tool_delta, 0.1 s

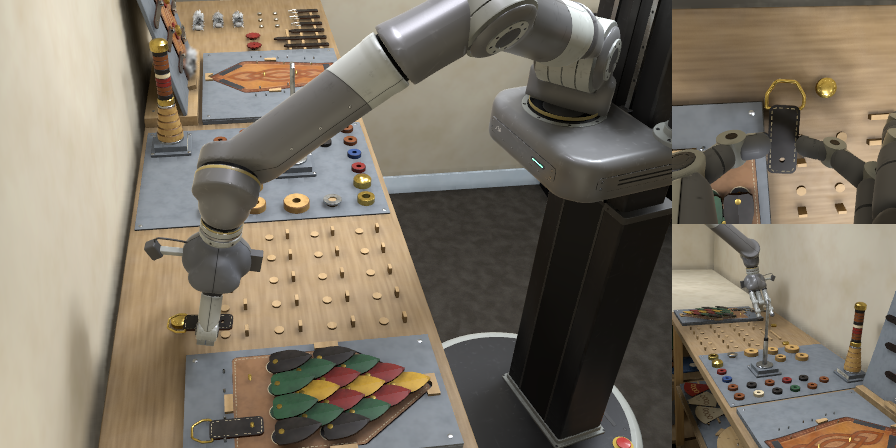R -187 800 844, -19 98 4, -4 -5 100, 24, tips 0 -25 158, 30 114 166, 0 22 160, -30 114 164. Base. Camera 861, 1 59 81, 100 -2 0

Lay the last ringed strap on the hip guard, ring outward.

R477456497501500495485t500501500i500505496m500498499r500500500 B500500500
